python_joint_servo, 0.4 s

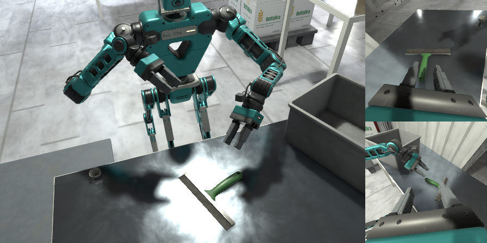R joints 61 49 -29 128 -107 77 3, 460 -125 1097, 63 58 -52, 76 -58 28, 65. L joints 61 26 -51 82 -109 55 -37, 622 29 936, 48 -66 -58, -88 -35 -32, 40. Torso joints 128. Camera 1256 -281 1671, -72 17 -67, 27 96 -6
right.servo_j([1.061, 0.850, -0.512, 2.226, -1.874, 1.346, 0.047])
right.gripper.move(0.065)
left.servo_j([1.067, 0.445, -0.892, 1.426, -1.896, 0.965, -0.654])
left.gripper.move(0.040)
torso.move(0.128)

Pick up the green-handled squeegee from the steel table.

left.servo_j([0.966, 0.418, -0.847, 1.331, -1.876, 0.845, -0.557])
left.gripper.move(0.079)
